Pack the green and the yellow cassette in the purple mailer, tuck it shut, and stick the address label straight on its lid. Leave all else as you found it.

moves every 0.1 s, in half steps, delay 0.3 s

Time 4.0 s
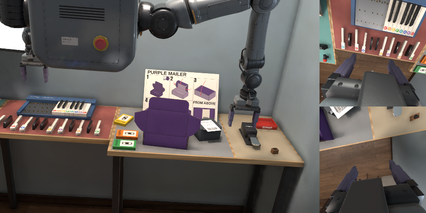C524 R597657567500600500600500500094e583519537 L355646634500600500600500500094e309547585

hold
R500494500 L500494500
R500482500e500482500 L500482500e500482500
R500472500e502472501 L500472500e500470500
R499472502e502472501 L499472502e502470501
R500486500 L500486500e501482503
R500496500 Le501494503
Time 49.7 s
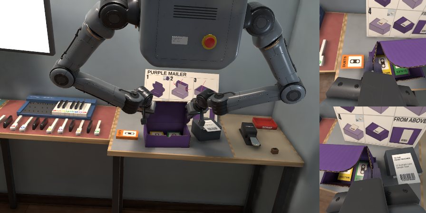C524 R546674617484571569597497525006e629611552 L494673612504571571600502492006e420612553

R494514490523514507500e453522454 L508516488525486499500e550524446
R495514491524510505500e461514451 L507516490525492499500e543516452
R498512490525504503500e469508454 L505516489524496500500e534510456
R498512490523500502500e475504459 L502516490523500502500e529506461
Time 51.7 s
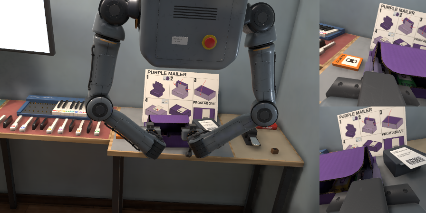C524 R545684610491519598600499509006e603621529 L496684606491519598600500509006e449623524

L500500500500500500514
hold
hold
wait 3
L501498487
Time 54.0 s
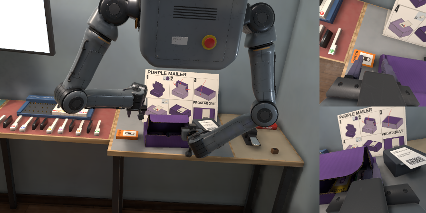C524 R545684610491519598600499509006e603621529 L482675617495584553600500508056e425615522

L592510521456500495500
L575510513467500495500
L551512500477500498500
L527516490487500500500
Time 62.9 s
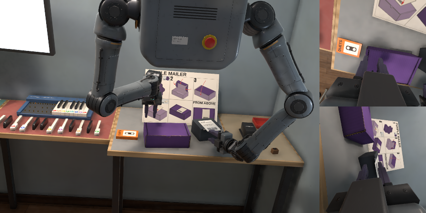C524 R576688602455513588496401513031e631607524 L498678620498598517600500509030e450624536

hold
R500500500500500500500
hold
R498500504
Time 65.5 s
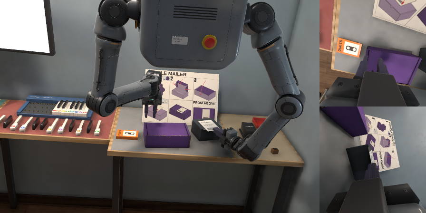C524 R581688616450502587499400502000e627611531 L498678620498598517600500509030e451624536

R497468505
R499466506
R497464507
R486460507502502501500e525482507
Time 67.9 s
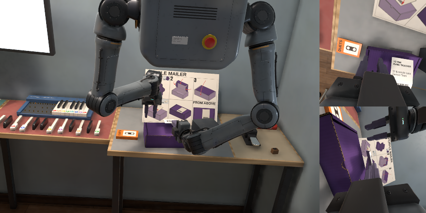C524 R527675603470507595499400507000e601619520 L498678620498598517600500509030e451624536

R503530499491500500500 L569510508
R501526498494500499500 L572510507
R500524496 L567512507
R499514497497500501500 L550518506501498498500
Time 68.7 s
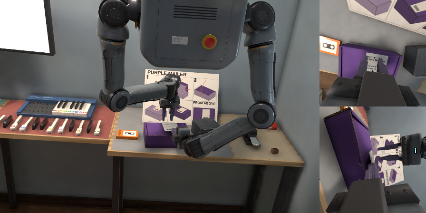C524 R528686602470517594499401517000e598619520 L521682623498598517600500509030e462624548

L500518500
L498512499
hold
hold
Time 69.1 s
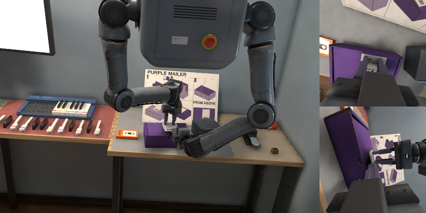C524 R528686602470517594499402517000e599619520 L523688623498598517600500509030e466624547

R499498497500500500513
hold
hold
hold
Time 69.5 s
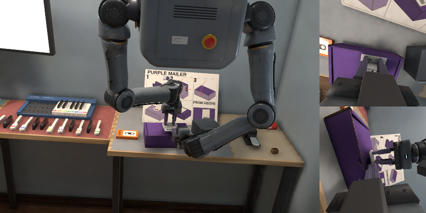C524 R528686602470517594499402517000e598619520 L523689623498599517600500509030e466624547

hold
hold
R503500488
R508498473
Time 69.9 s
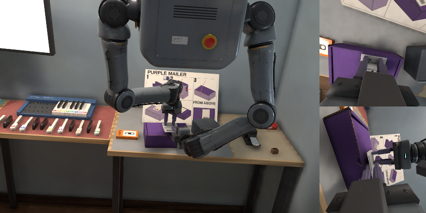C524 R528685602470517594499401517013e598619520 L523689623499599517600500509030e466624547

R519492460
R529484463
R542478462 L500504496
R555472462 L500492491
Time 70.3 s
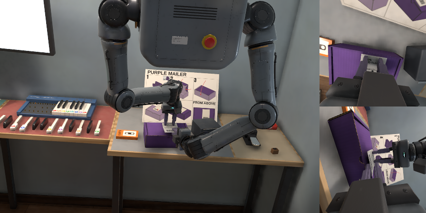C524 R530685597470517594499402518013e601618517 L523689623499598517600500509030e466624547

R566466467500500500520e572470488 L501488474
R573460477 L503492455
R574458484502500501538 L504506453
R574458488 L503518470
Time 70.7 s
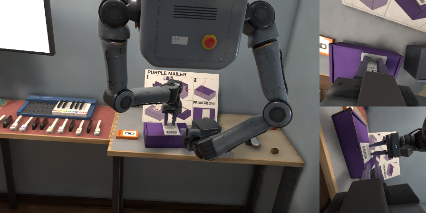C524 R539680590470517594499402518013e609614513 L523687621498598517600500509030e465624547

R565464493500500500530 L501518487
R551472495
R533482496 L501504494
L501492489
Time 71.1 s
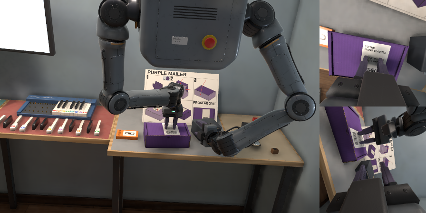C524 R556670587470517594499402518052e626605512 L524689613498598518600500510030e461624544

L502486477
R497500501 L503490457
L504506453
L504520469
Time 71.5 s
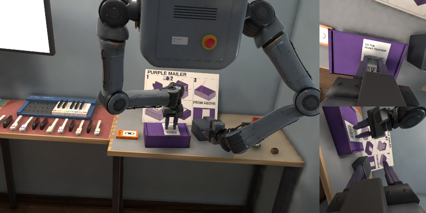C524 R562667586470518594499402518060e633600512 L524688612498598517600500509030e461624543

L503520488
L501510498
hold
hold
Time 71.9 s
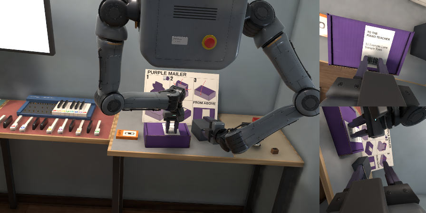C524 R561667586470517594499402518060e633600512 L525689604498598518600500510030e457624541

hold
L497488496
L493466497500500500507
L474452499
L453452498500500500517
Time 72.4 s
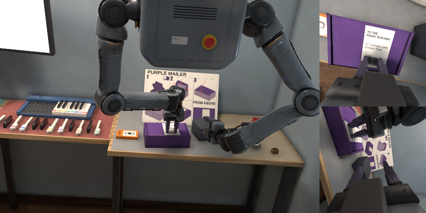C524 R561667586470517594499402518060e633601512 L525689604498599517600500509030e457624541

L434458495
L421464494500500500516
L413470492
L414470490499500502509
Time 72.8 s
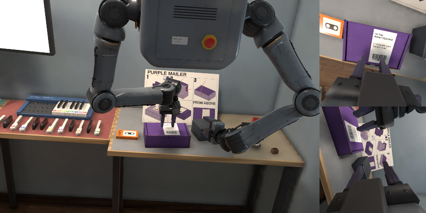C524 R561667586470517594499402518060e633600512 L517679603499598517600500509047e449623543

L420472491
L427474495500500500504
L443480495
L462488496
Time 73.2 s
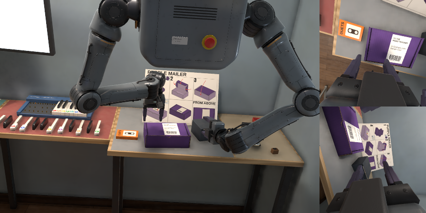C524 R561667586470517594499402518060e633600512 L497671601498598517600500509066e433620532

L482494500
hold
hold
hold
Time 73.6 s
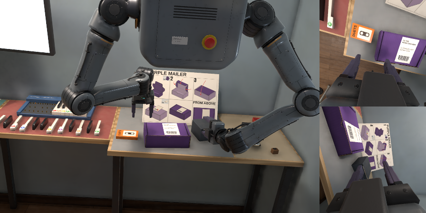C524 R561667586470517594499402518060e633600512 L488668600499598517600499509070e431618525

hold
hold
hold
hold
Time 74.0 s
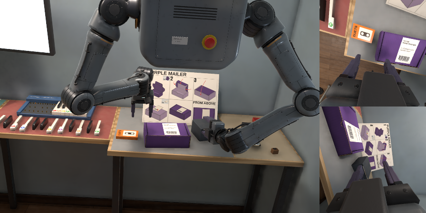C524 R561667586470517594499402518060e633600512 L488668600499598517600500509070e430618525

hold
hold
hold
hold
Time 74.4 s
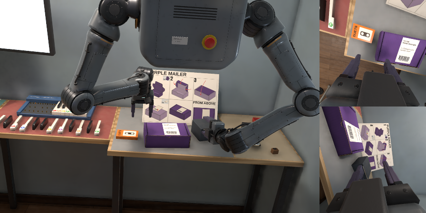C524 R561667586470517594499402518060e633600512 L488668600499598517600500509070e430618525

hold
hold
hold
hold
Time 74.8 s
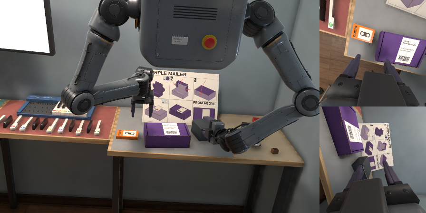C524 R561667586470517594499402518060e633600512 L488668600499598517600500509070e430618525

done
